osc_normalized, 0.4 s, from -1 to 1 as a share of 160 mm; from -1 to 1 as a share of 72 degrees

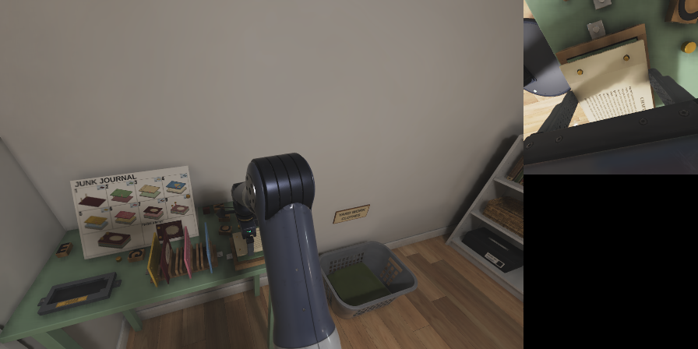R 541 -42 72, 1 -1 -100, 99 -12 1, 104. Base. Camera 24 118 696, 78 -33 -53, -39 -92 0

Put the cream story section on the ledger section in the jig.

[-0.004, -0.001, -0.140, 0.000, 0.000, 0.000, -0.66, 0.000, 0.000, 0.000]
